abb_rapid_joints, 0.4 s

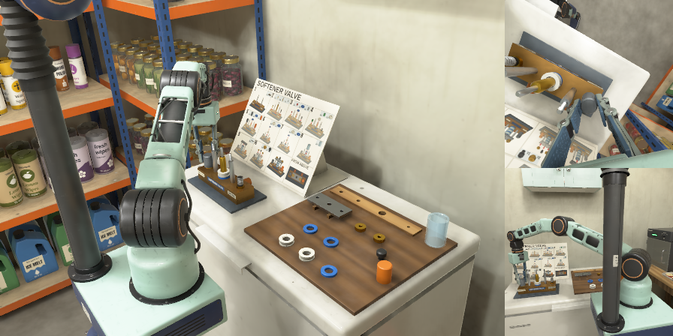R joints -50 63 7 43 -7 74 11, 446 540 95, 0 0 -100, -69 73 0, 33. Torso joints 379. Base. Camera -235 -722 784, 50 73 -46, 81 -59 -7
MoveAbsJ [-49.7,62.9,7.1,43.1,-6.5,74.3,11.4], vmax, fine, tool0;
g_MoveTo 32.6;
Set_torso [379.0];
Set_base [0.0,0.0,0.0];

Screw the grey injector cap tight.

MoveAbsJ [-50.3,62.9,5.6,43.1,-5.1,74.2,20.4], vmax, fine, tool0;
g_MoveTo 0.2;
Set_base [0.0,0.2,0.0];
